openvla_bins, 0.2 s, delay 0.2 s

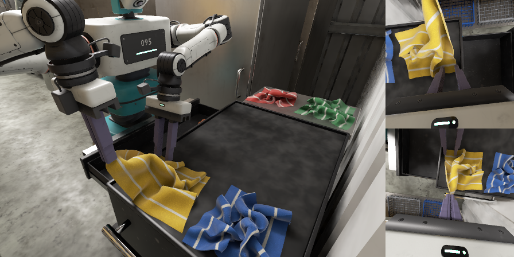R -178 56 449, 8 83 54, 79 28 -55, 2. L -87 78 631, -12 95 28, -83 -25 50, 32. Base. Camera 1382, 0 -85 -53

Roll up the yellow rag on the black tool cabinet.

128 128 128 128 128 128 0 128 130 129 128 128 128 64 128 128 128
